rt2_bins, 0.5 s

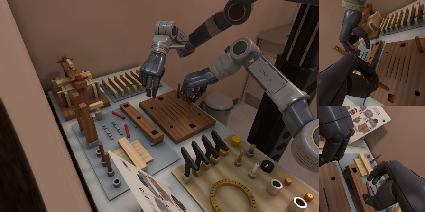R 498 -92 152, 17 9 -98, 61 78 17, 30, tips 15 24 124, 24 69 125, 7 69 125, -10 40 66, -21 39 59. L 382 -13 143, 9 -6 -99, -81 57 -11, 2, tips 15 -39 124, 24 -57 125, 6 -55 125, -10 -42 56, -22 -42 51. Base. Camera 706 498 549, -29 -75 -59, -93 36 0

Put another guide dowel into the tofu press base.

0 205 176 124 134 133 87 177 128 128 128 128 128 128 128 128 128 128 128 128 128 128 128 76 103 114 128 129 92 255 128 128 128 128 128 128 128 128 128 128 128 128 128 128 128 128 128 128
